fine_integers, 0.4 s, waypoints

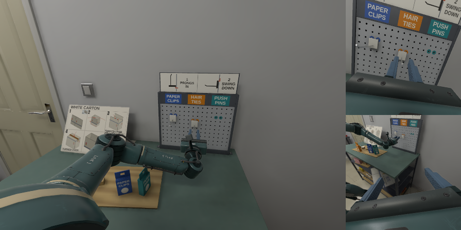R 388 -293 250, 44 85 -28, 89 -38 26, 110. L 648 371 201, 84 49 21, 51 -86 0, 26. Base. Head 39 21. Camera 101 59 530, 72 59 -36, 64 -77 0
38795,-29266,25011,-17025,-13858,-15085,11000,64785,37122,20052,-16940,-4583,-20911,2607,0,0,0,6880,3644

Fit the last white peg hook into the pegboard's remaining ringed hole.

38799,-29266,25024,-17030,-13861,-15089,11000,63634,36468,21298,-21020,-5653,-17688,2607,-14,15,0,6878,3644
